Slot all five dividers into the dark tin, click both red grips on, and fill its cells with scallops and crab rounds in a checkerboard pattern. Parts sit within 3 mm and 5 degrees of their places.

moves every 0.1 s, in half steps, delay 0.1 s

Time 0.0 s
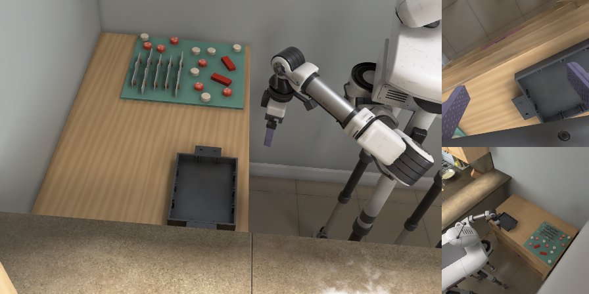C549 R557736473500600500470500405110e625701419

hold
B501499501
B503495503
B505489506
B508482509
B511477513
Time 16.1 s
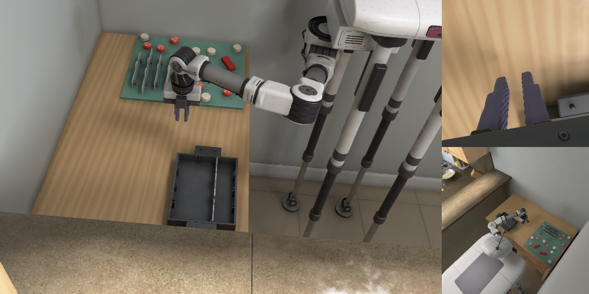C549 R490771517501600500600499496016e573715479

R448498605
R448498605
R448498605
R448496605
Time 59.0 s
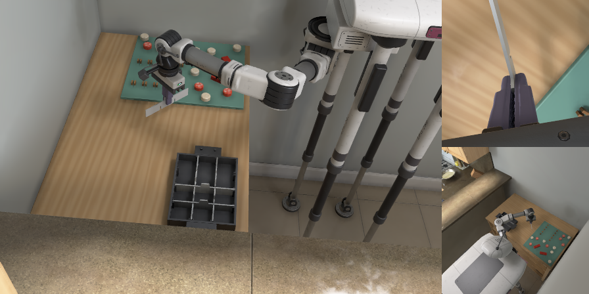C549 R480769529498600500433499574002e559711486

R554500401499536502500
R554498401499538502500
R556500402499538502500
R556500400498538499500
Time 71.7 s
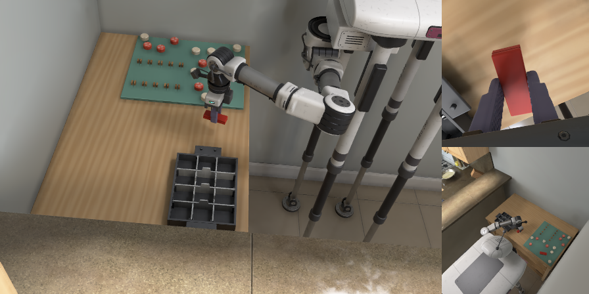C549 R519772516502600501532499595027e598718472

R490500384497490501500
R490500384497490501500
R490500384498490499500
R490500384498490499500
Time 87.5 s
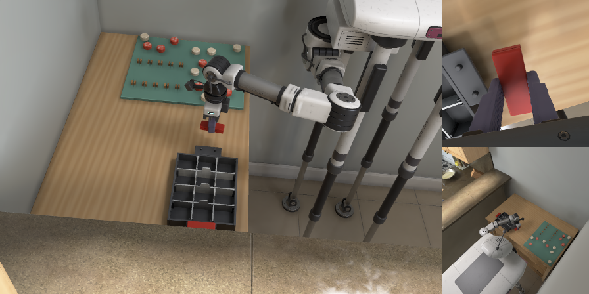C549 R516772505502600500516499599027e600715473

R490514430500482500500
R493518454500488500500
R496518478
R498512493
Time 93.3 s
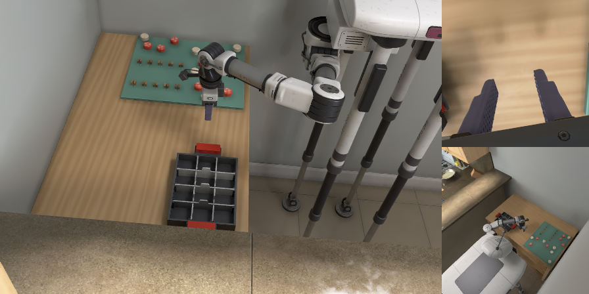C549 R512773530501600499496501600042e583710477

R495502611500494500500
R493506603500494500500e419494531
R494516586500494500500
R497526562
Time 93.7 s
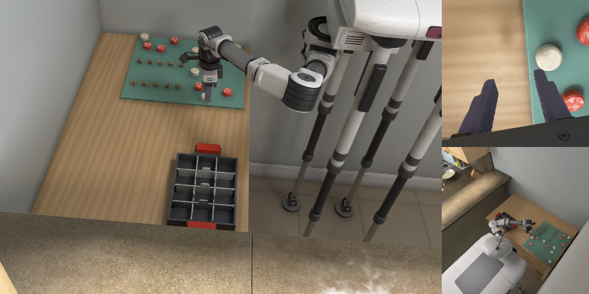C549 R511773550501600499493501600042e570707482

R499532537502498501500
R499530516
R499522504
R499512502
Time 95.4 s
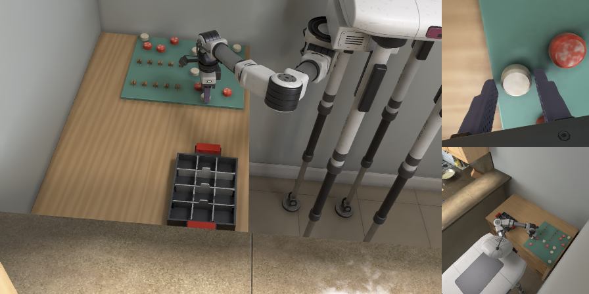C549 R510785558501600500491500600042e561712485

R500508500
hold
hold
hold
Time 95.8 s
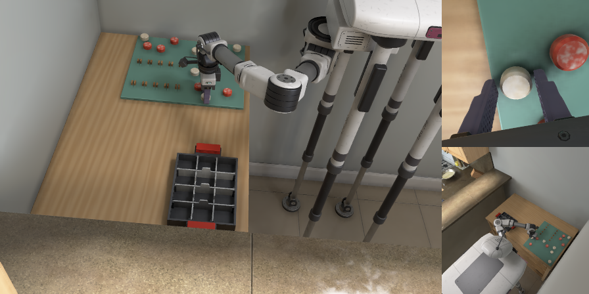C549 R510786559501600500491500600042e561712485

R500500500500500500497
R500500500500500500496
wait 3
R500500500500500500497
hold
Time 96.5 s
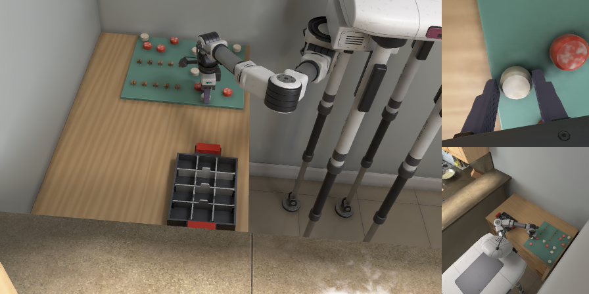C549 R510786559501600500491500600035e561712485

R500500500500500500497
hold
hold
R500500500500500500497
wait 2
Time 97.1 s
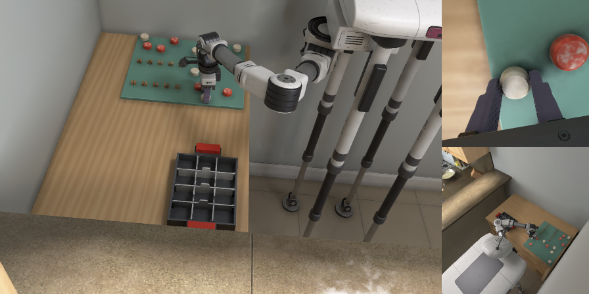C549 R510786559501600500491500600031e561712485

R500490500
R500480500
R500460500
R499448496
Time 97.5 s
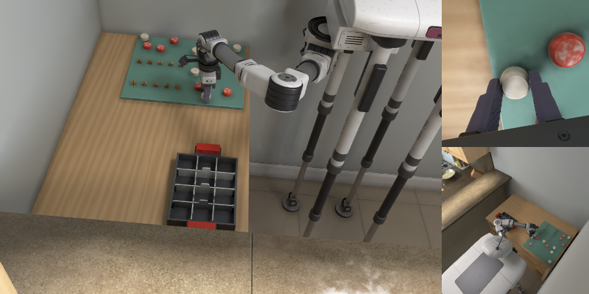C549 R511783559501600500491500600031e561711485

R502444480500496500500
R505452458500494500500
R509466430500490500500
R513482405498486499500
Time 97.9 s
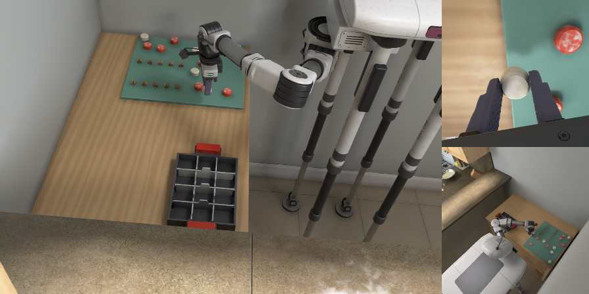C549 R511772553500600500488500599031e567707484

R513494391500484500500
R513498385500482500500
R514500381500482500500
R516500381498482499500e581516481
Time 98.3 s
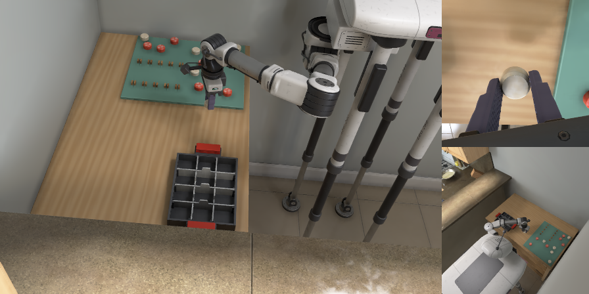C549 R514771531501600500476500597031e584707477

R516500381498482499500
R514500381498482499500
R514500381500482500500
R513498383500484500500
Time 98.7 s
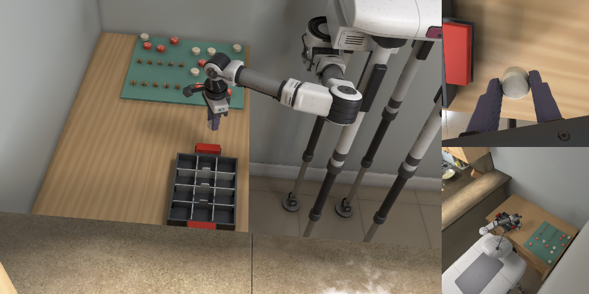C549 R517771504501600500463500593031e603711474

R514498381500482500500
R514500381498482499500
R514500381498482499500
R514498381497484501500
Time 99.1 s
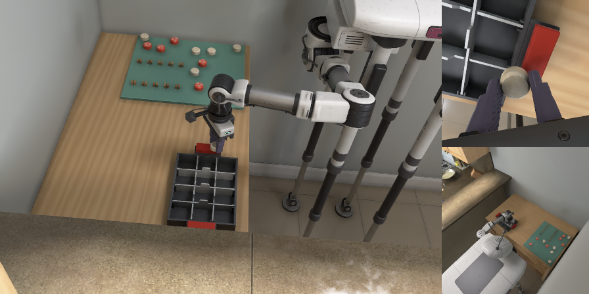C549 R520771480501600501452500588031e610713474

R515498379497482501500
R516500379498482499500
R514498381500482500500
R513500383500484500500
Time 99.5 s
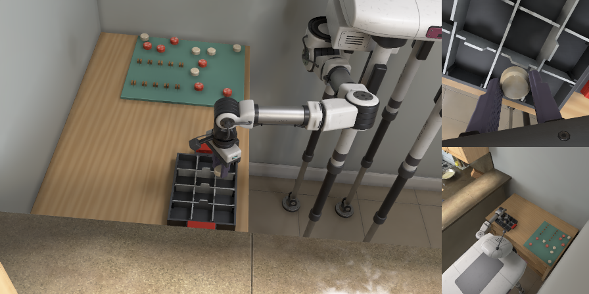C549 R523771459501600501443500582031e612714474

R514502387498484499500
R513508397498486499500
R510514421497488501500
R505520449497492501500
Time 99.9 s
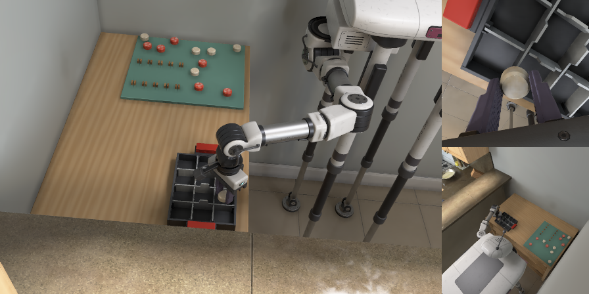C549 R526772437501600501434500575031e609716473

R501516475
R499512491
hold
hold
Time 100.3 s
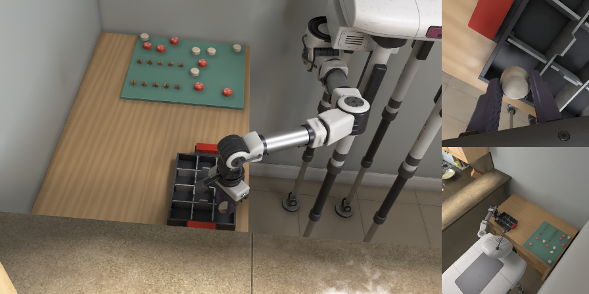C549 R526775432501600501432500574031e608718472

hold
R500510500
R500524500
R500536500
R500540500
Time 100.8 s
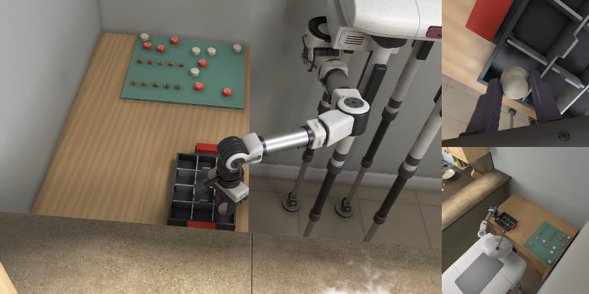C549 R526778433501600500432500574031e608720472

R500540500
R500536500
R500526500
R500516500
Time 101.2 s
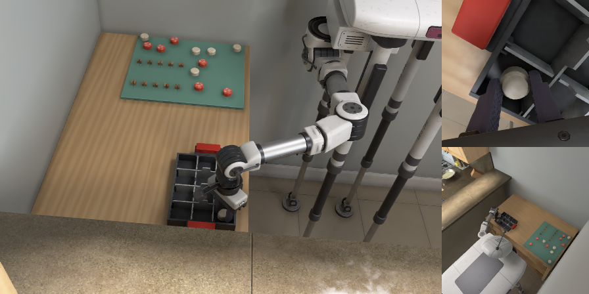C549 R526785433501600500432500574031e608723472

R500508500
R500506500500500500504
hold
hold
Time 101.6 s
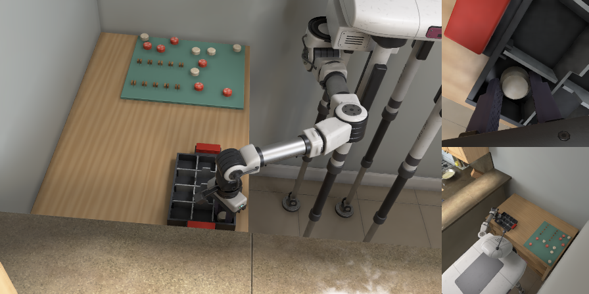C549 R526787433501600500432500574031e608724472

hold
hold
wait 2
R500490500
R500480500
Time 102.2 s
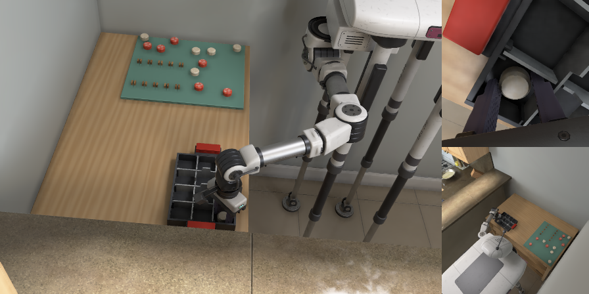C549 R526788433501600500432500574035e608724472

R500462500
R501448503
R500436506
R501438517
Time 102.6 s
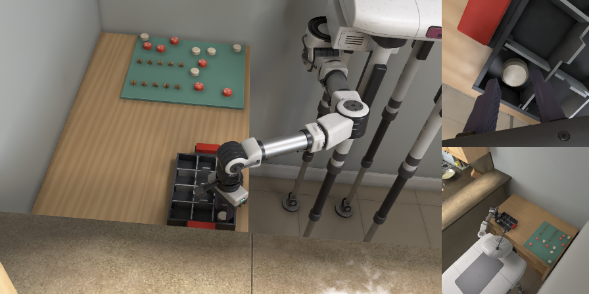C549 R526779433501600500432500574035e608721472

R500452542e515480505
R502470568501500498507
R503486593
R502496607502500501500
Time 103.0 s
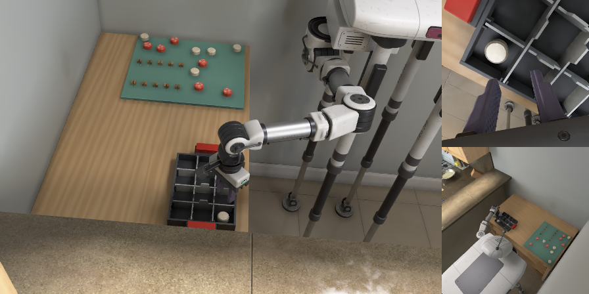C549 R527770442501600500432501574035e611716473

R504502616
R503506618
R503506618
R503504618
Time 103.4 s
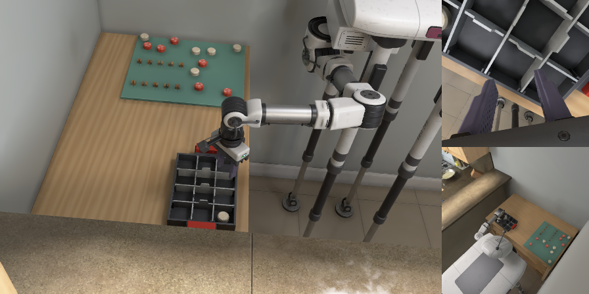C549 R527771468501600500432501574042e618712475

R503502618
R503504618
R503504618
R503504618
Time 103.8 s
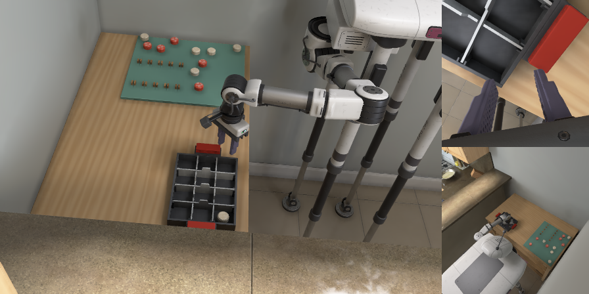C549 R528771489500600499432501574042e618710475

R503504618503500499500e470492497
R504504616
R504504616
R504504616
